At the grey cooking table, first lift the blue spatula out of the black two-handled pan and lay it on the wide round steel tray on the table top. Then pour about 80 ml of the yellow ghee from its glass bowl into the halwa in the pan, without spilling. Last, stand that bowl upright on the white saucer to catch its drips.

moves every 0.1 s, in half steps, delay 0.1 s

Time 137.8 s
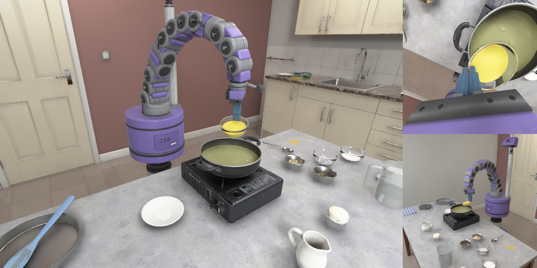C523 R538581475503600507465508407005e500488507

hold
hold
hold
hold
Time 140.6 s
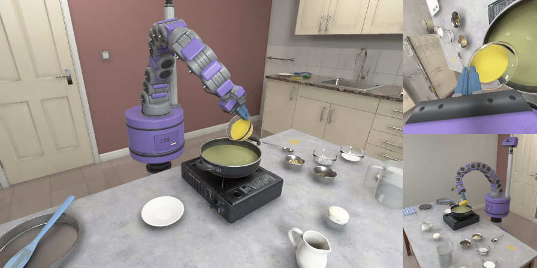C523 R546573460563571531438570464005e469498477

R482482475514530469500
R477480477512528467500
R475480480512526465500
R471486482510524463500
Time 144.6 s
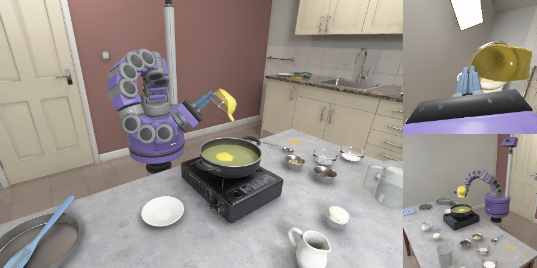C523 R511539457572431510569571489005e426547468

R540672462530508536500
R514562493511502517500
hold
hold
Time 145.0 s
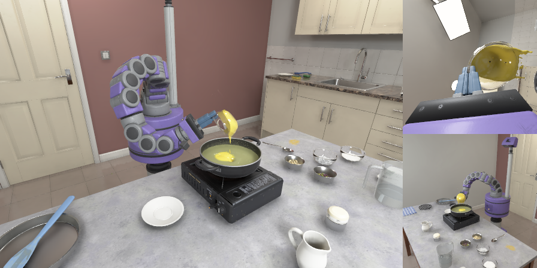C523 R517566451585447498553585499004e427556467

hold
hold
R502496502
R504494504
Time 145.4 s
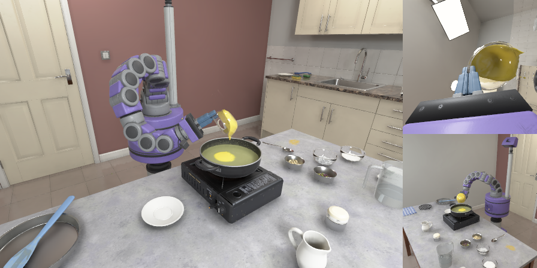C523 R517565451585447498553585499004e427556467

R502494504500502498500
R500496504
hold
hold
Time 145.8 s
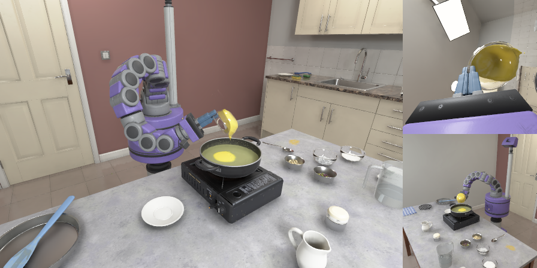C523 R518565451584446497554584499004e427556467

hold
hold
hold
R487364521476490468500
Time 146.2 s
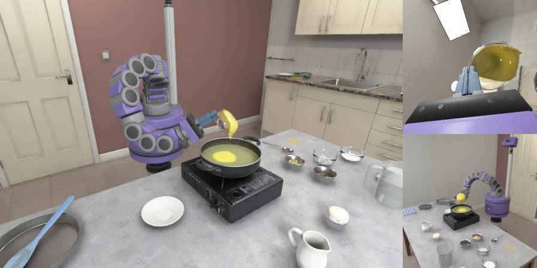C523 R518565451584447497553585499004e427556467

R478276533461484449500
R510436507489494487500
R540638470524506530500
R511538491508502506500
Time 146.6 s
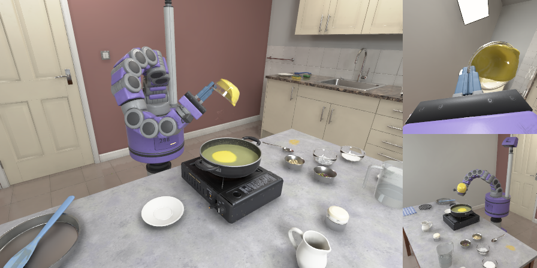C523 R518549452577437507564577493004e432552465

R468354534476494468500
R489450517493498492500
R532638474524506530500
R511538491506502506500
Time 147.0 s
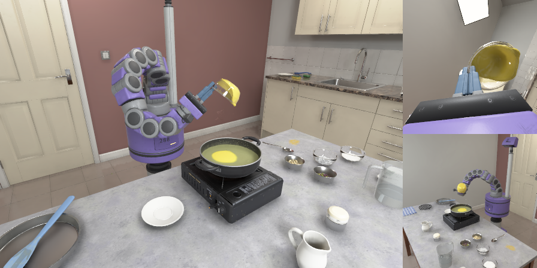C523 R518549452577437506564577494004e432552465

R468352536476494468500
R489448517493498492500
R532638474522506529500
R511538489506502506500
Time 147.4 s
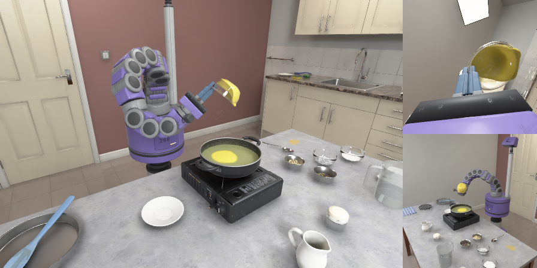C523 R518549452577437507564577493004e432552465

R466354534476494468500
R489450517493498492500
R532636474524506530500
R511536491508500506500
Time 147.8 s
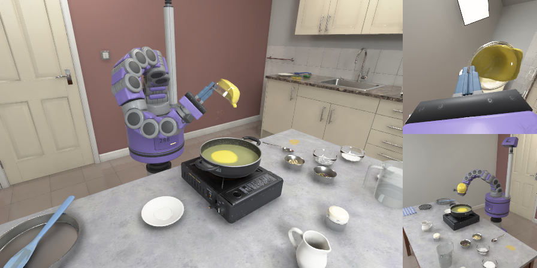C523 R518549452577436507564577493004e432552465

R466356534476494468500
R489452517492498494500
R534636474522506531500
R511538491506502506500e502522502
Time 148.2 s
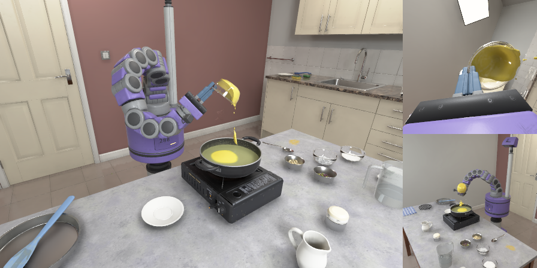C523 R518549452577437507563577494004e432552465

R466354534476494466500e495448516
R487448517493498492500e498482506
R540660468528506536500
R542672463530508536500
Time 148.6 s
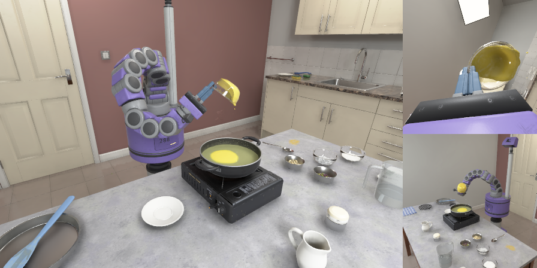C523 R518550452577437507563577494004e432553466

R516562493511504517500
R500500504
hold
hold
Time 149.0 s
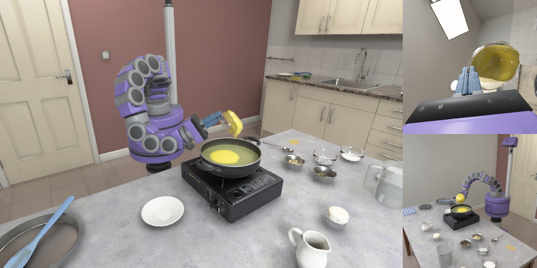C523 R522566449585447499553585500004e432556465

hold
hold
hold
R470360532478494467500
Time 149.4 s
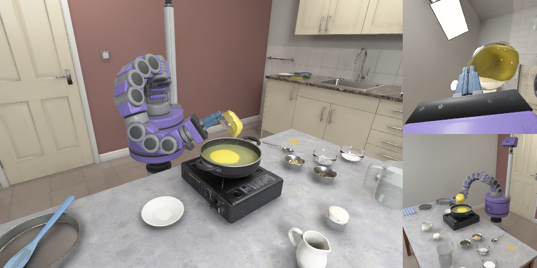C523 R522566449585447499553585500004e432556465

R447270553463488446500
R483436521489496485500
R532640472522508529500
R511540489508502504500
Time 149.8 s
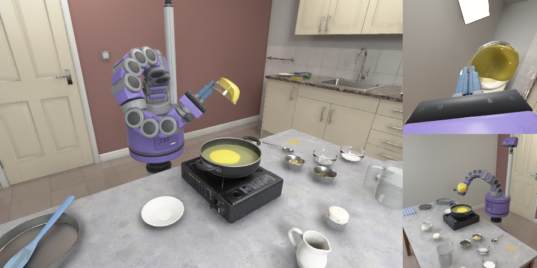C523 R518549453577436507564577494004e432552466

R466352536476492466500
R489450517492498494500
R532636474522508531500
R511540489508502506500
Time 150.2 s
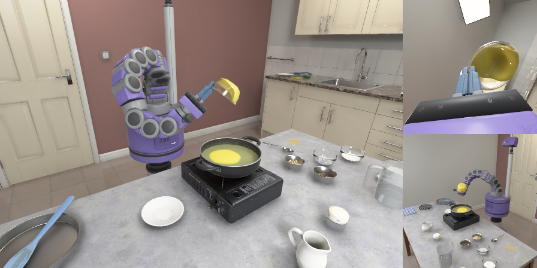C523 R518549453577436507564576494004e432552466

R468352536476492466500
R489448517493498492500
R532638474522508531500
R511538491506502506500
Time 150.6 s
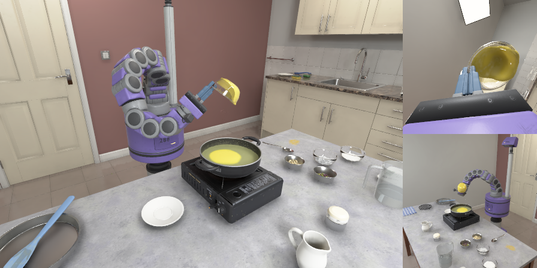C523 R518549453577436506564576494004e432552466

R466350536476492466500
R489450517493498492500
R538660468526508536500
R541674460530508538500
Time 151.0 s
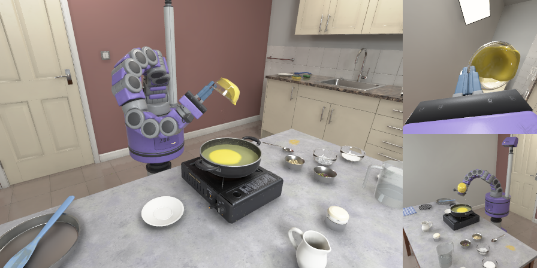C523 R518549453577436506564576493004e432553465

R515560491
hold
R502496502500500502500
hold
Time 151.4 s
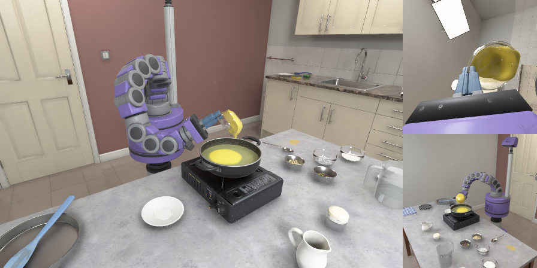C523 R522565449584446499554584499004e433556465

hold
hold
R472364528478496471500
R453278547463492452500
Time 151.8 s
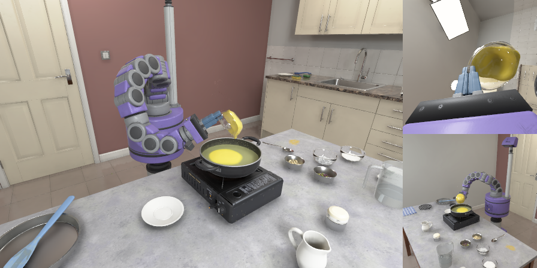C523 R521563449584445500555584499004e432552466

R485438517491498487500
R530640472522506529500
R509536489506500506500
R468352534476492468500
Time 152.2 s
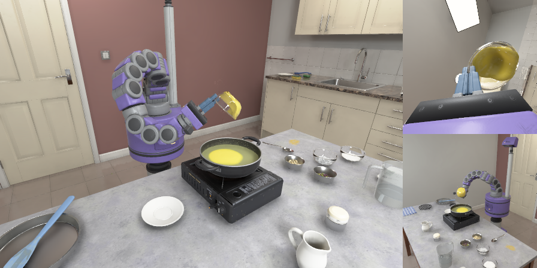C523 R520558450581442502558581496004e432551466

R489452517495498492500
R532636474522508529500
R511538491506502506500
R468354534478494469500e493444516
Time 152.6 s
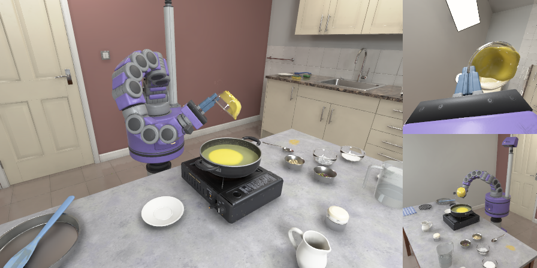C523 R520558450581442502558581496004e432551466

R489450517493498492500e495482510
R532638474522506529500e511560491
R511538489506502506500e504520498
R468356534478494469500
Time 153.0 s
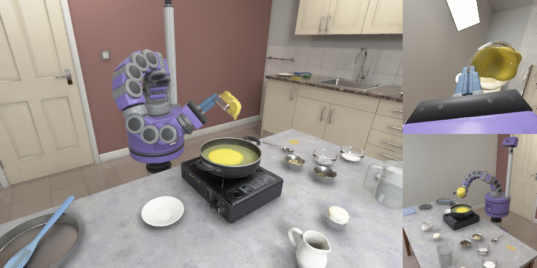C523 R520558450581442502558581496004e431552466

R487450517493498492500
R532636474522506529500
R511540491508502506500
R470358534478494471500
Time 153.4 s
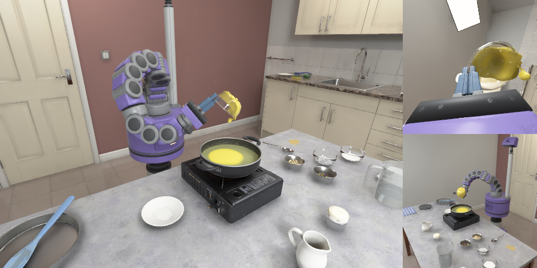C523 R520558450581441502559581496004e431552466

R487448517492498494500
R530634476522506529500
R509536491506502504500
R470356534476492468500
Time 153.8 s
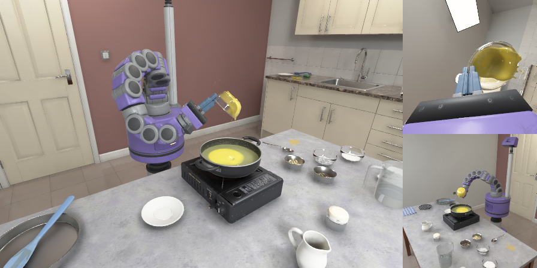C523 R520558450581442502558581496004e431552466

R489450517492498494500
R532636474522506529500
R511538489508502506500
R470354534478494469500
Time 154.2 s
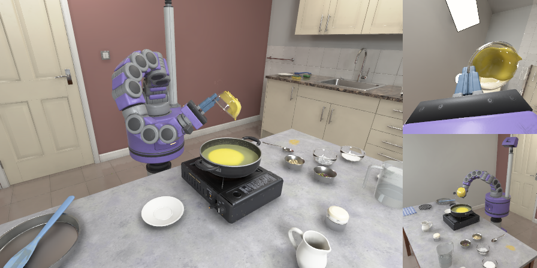C523 R520558450581442502558581497004e432552466

R487448519493498492500
R530638474522506529500
R511540489506502506500
R470356534476494470500
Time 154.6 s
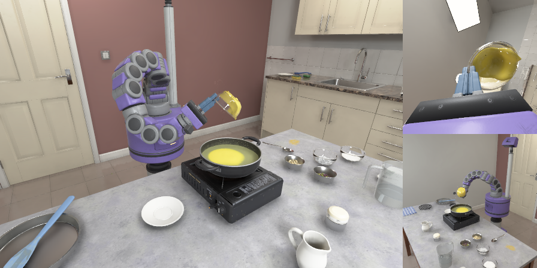C523 R520559450581442502558581497004e432552466

R487448517492498494500
R530636474522506529500
R511538491508502504500
R470354534478494469500
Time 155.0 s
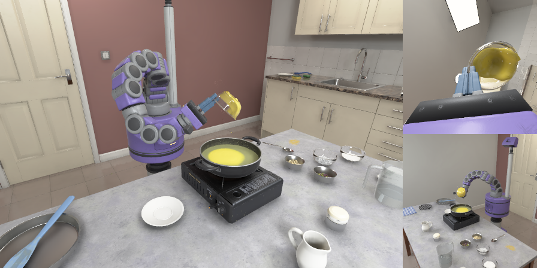C523 R520559450581442502558581496004e432552466

R487448517492498494500
R534656470524506536500
R538672464528508536500
R517564491
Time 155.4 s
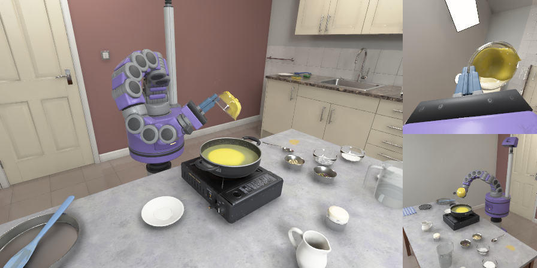C523 R521563449583445500555583498004e432556465

hold
hold
hold
hold
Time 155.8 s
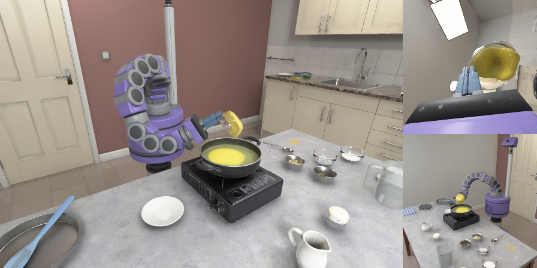C523 R522566449585448498552585499004e432555465

R470360532478492467500
R447268551463486446500
R483436519491496485500
R532640472524506530500
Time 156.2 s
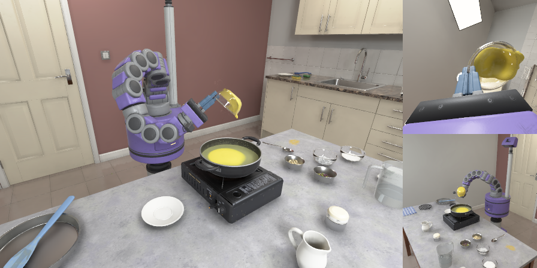C523 R516538455572432512569572491004e431546466

R511538491508502506500
R468352536476492468500
R487450517493498492500
R532642472522508531500
